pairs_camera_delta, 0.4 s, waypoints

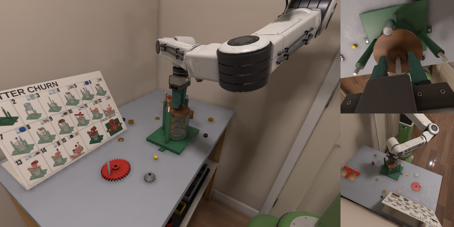R 35 -44 731, -6 89 46, 52 -37 77, 43. Base. Camera 472, 6 -88 -46

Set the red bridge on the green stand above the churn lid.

position x=+3 y=-71 z=+8 rotation rx=+0.0 ry=+0.1 rz=+0.0 grip=+5 | base forward=+0 left=+0 turn_left=+0.0
